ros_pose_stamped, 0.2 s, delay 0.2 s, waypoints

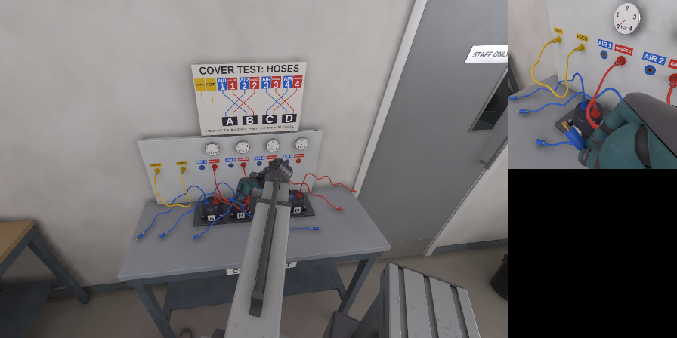R 338 -485 1071, 27 49 -83, 81 -59 -8, 0, tips 17 45 123, 16 61 122, 6 34 73, -8 29 63, -17 29 72. Base. Head -64 35. Camera -10 90 1696, 35 -74 -58, -90 -43 0
pose: {position: {x: 0.3384, y: -0.4852, z: 1.0705}, orientation: {x: -0.857, y: -0.423, z: -0.243, w: 0.168}}
gripper: {position: 0.0000}
thumb: {thumb_x: 0.0170, thumb_y: 0.0449, thumb_z: 0.1228}
index: {index_x: 0.0160, index_y: 0.0607, index_z: 0.1220}
middle: {middle_x: 0.0064, middle_y: 0.0340, middle_z: 0.0726}
ring: {ring_x: -0.0082, ring_y: 0.0288, ring_z: 0.0626}
little: {little_x: -0.0173, little_y: 0.0285, little_z: 0.0718}
base: {forward: 0.0000, left: 0.0000, turn_left: 0.000}
head: {pan: -1.123, tilt: 0.615}

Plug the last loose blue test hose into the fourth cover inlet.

pose: {position: {x: 0.3661, y: -0.4584, z: 1.0195}, orientation: {x: -0.865, y: -0.410, z: -0.240, w: 0.163}}
thumb: {thumb_x: 0.0176, thumb_y: 0.0649, thumb_z: 0.1129}
index: {index_x: 0.0188, index_y: 0.0440, index_z: 0.1172}
middle: {middle_x: 0.0069, middle_y: 0.0335, middle_z: 0.0707}
ring: {ring_x: -0.0077, ring_y: 0.0288, ring_z: 0.0624}
little: {little_x: -0.0163, little_y: 0.0287, little_z: 0.0714}
base: {forward: 0.0000, left: -0.0001, turn_left: 0.000}
